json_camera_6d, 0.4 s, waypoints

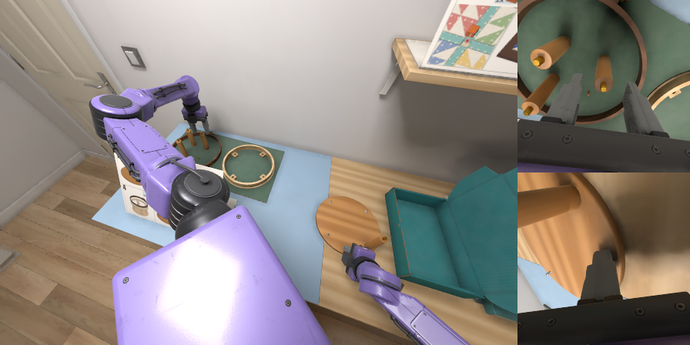R 319 275 612, 17 4 98, -24 97 0, 0. L -280 -203 836, 0 59 81, 100 8 -5, 52. Base. Head 58 54. Camera 1532, 0 -59 -80
{"right": {"position": [0.319, 0.275, 0.612], "rotation": [0.956, 0.236, -0.174, -0.238, 0.971, 0.004], "gripper": 0.000}, "left": {"position": [-0.280, -0.203, 0.836], "rotation": [0.094, -0.803, 0.589, 0.996, 0.077, -0.054], "gripper": 0.052}, "base": [0.000, 0.000, 0.000], "head": [1.018, 0.935]}

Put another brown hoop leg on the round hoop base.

{"right": {"position": [0.320, 0.277, 0.615], "rotation": [0.955, 0.238, -0.175, -0.242, 0.970, -0.002], "gripper": 0.000}, "left": {"position": [-0.280, -0.173, 0.875], "rotation": [0.095, -0.803, 0.588, 0.995, 0.079, -0.053], "gripper": 0.052}, "base": [0.000, 0.000, 0.000], "head": [1.017, 0.935]}
